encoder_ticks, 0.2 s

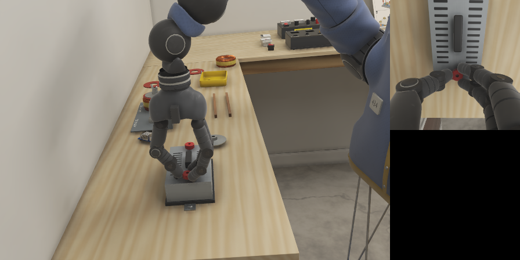R joints 142 1 -127 99 -46 46 23, 688 140 75, 0 0 -100, -97 23 0, 8, tips 0 -16 177, 15 14 178, -15 16 179. Torso joints 445. Camera 755 906 494, -11 -91 -40, -98 16 -9
3667,2055,607,3174,1520,2577,2305,8,0,-16,177,15,14,178,-15,16,179,445

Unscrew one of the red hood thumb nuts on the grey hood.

3699,2032,562,3179,1599,2594,2029,0,0,-6,173,15,8,175,-15,8,176,444
